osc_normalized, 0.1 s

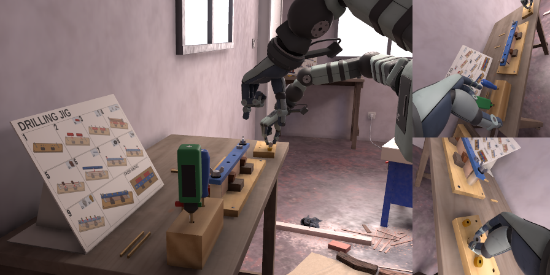R 496 -448 47, 0 0 -100, 83 56 0, 8, tips 13 23 104, 13 50 105, 6 37 54, -8 34 48. L 415 317 284, 0 0 -100, -86 51 -1, 48, tips 13 2 105, 12 -80 106, 5 -36 62, -9 -34 55. Base. Camera 303 1098 432, 27 -94 -23, -96 -27 0

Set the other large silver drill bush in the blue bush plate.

[0.007, 0.083, 0.078, 0.001, -0.001, 0.013, 1.00, 0.000, 0.000, 0.000, 0.000, 0.000, 0.000, 0.000, 0.000, 0.000, 0.000, 0.000, 0.000, 0.000, 0.000, 0.000, 0.000, 0.000, 0.000, -0.17, 0.000, 0.000, 0.000, 0.000, 0.000, 0.000, 0.000, 0.000, 0.000, 0.000, 0.000, 0.000, 0.000, 0.000, 0.000]
